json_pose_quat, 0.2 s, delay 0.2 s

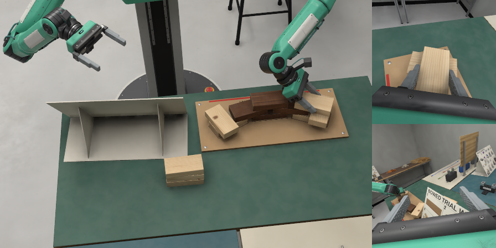R 506 -163 370, 66 73 -15, 74 -67 -3, 110. L 560 483 85, 34 65 -67, 88 -47 0, 59. Base. Camera 1701 -15 1516, -62 3 -79, 12 99 -5
{"right": {"position": [0.506, -0.163, 0.370], "rotation": [0.276, -0.697, -0.295, -0.592], "gripper": 0.110}, "left": {"position": [0.560, 0.483, 0.085], "rotation": [0.209, -0.783, -0.472, -0.346], "gripper": 0.059}, "base": [0.000, 0.000, 0.000]}

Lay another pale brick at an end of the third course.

{"right": {"rotation": [0.276, -0.697, -0.295, -0.593]}, "left": {"position": [0.561, 0.482, 0.084], "gripper": 0.079}}
